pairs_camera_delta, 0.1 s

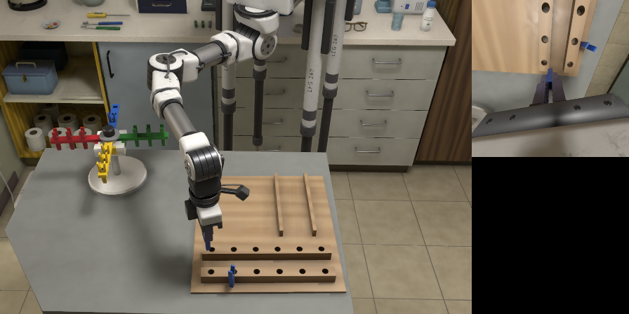R -68 183 1206, 0 76 65, 30 62 -73, 8. Base. Camera 1030, 0 -76 -64

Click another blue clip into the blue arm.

position x=-12 y=-49 z=-19 rotation rx=+0.0 ry=+0.8 rz=+0.6 grip=-3 | base forward=+0 left=+0 turn_left=+0.0
